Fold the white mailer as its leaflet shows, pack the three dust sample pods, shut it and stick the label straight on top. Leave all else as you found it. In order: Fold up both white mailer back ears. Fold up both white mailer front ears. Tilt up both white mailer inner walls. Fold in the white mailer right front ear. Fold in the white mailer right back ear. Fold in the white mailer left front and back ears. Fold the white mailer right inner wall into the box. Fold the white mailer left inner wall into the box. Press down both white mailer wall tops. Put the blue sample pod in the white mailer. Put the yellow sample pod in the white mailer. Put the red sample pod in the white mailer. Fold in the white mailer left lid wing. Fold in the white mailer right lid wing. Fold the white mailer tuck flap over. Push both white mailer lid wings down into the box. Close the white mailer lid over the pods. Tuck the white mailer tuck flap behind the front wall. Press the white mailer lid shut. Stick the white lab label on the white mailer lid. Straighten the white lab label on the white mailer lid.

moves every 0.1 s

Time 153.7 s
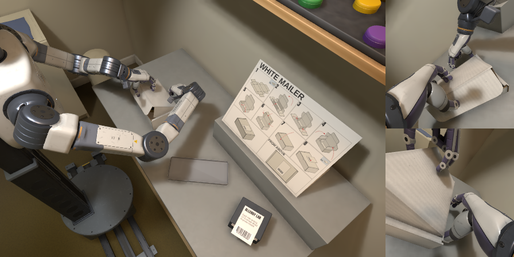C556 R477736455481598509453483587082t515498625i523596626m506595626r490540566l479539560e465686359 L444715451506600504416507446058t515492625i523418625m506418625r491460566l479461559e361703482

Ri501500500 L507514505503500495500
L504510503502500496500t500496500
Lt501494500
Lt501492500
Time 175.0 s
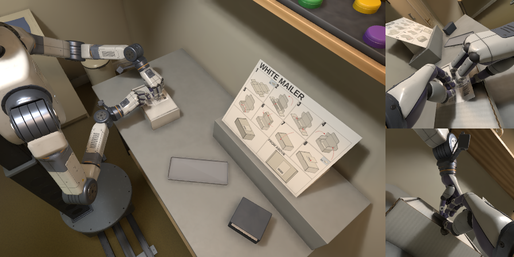C556 R444725447567557548543418537017t515530624i524562626m506562625r490541564l478540556e398721331 L453727455511599491428514568002t515461624i523444625m506444625r490460566l478461559e355695497

R501497500r500500502l501499503
R501496500
R501496500t500501500
R501496500
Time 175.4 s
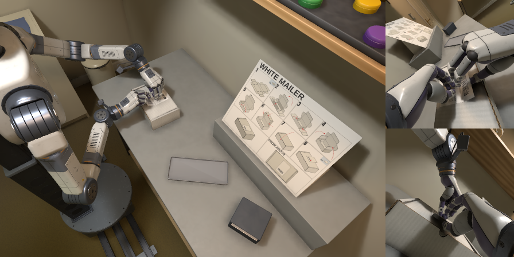C556 R444724448567557548543418538020t515527624i524562626m507562625r490541566l479539559e398721332 L453727455511599490428514568002t515462624i523444625m506444625r490460566l478461559e355695497

R500496500500500500500t500503500
Rt500504500
hold
R499499500t500505500 Lt498504501
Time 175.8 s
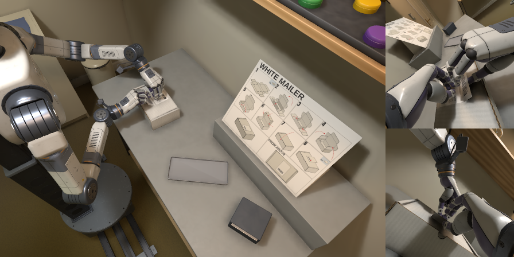C556 R444723448567557548543418538018t515529625i524562626m507562625r490541566l479539559e398721332 L453727455511599490428514568002t515462624i523444625m506444625r490460566l478461559e355695497

hold
R499499500t500504499
Rt500504499
R500499499
